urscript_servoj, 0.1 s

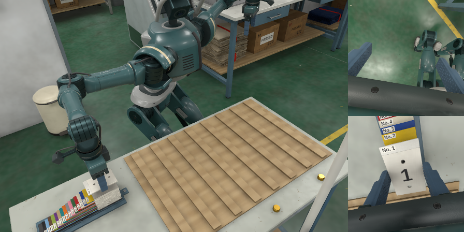R joints 78 124 -72 89 -85 99 -94, 132 -679 911, -1 -1 -100, -87 49 1, 55. L joints 171 83 -133 125 -61 115 -135, 273 359 1014, 0 1 -100, 1 -100 -1, 110. Torso joints 260. Base. Camera 609 -1002 1570, -40 66 -63, 88 48 -6
servoj([1.3694, 2.1597, -1.2556, 1.5532, -1.4773, 1.7229, -1.6437]) # right
rq_move(128) # right
servoj([2.9790, 1.4488, -2.3215, 2.1802, -1.0646, 2.0144, -2.3488]) # left
rq_move(0) # left
set_torso([0.260])
set_base([0.000, 0.000, 0.0000])

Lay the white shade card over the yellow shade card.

servoj([1.3802, 2.1630, -1.2700, 1.5532, -1.4854, 1.7158, -1.6463]) # right
rq_move(151) # right
servoj([2.9779, 1.4511, -2.3228, 2.1827, -1.0676, 2.0132, -2.3488]) # left
set_torso([0.261])
